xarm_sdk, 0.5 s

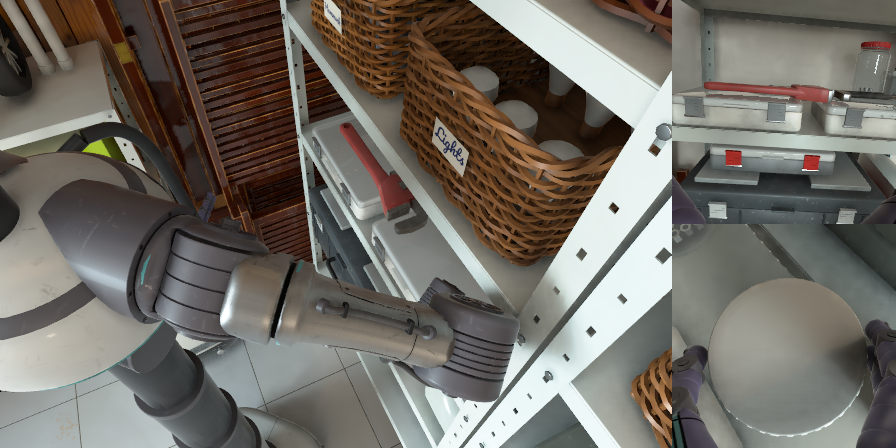R 230 -503 80, 16 -70 -69, -98 -21 0, 83, tips 0 -47 96, 8 47 97, -8 48 96. L 299 45 101, 68 -68 26, -70 -71 0, 83, tips 0 73 79, 8 -73 80, -8 -73 79. Camera -135 -371 801, 56 24 -79, 36 -93 -3
right.set_servo_cartesian([230.0, -502.8, 79.6, -179.6, -46.0, -77.9])
right.set_gripper_position(850)
right.move_thumb(0.0, -47.4, 95.9)
right.move_index(7.6, 46.9, 96.6)
right.move_middle(-7.6, 47.6, 96.3)
left.set_servo_cartesian([299.3, 44.8, 101.3, -0.8, -74.9, 136.0])
left.set_gripper_position(850)
left.move_thumb(0.0, 73.0, 78.6)
left.move_index(7.6, -73.1, 79.6)
left.move_middle(-7.6, -73.2, 79.5)

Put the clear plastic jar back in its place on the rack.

right.set_servo_cartesian([228.7, -490.6, 98.0, -179.7, -46.3, -77.7])
right.set_gripper_position(846)
right.move_thumb(0.0, -50.1, 96.2)
right.move_index(7.6, 48.3, 96.7)
right.move_middle(-7.6, 49.6, 96.4)
left.set_servo_cartesian([299.2, 44.9, 101.3, -0.8, -74.9, 136.0])
left.move_thumb(0.0, 72.8, 78.2)
left.move_index(7.6, -73.5, 79.4)
left.move_middle(-7.6, -72.9, 79.1)
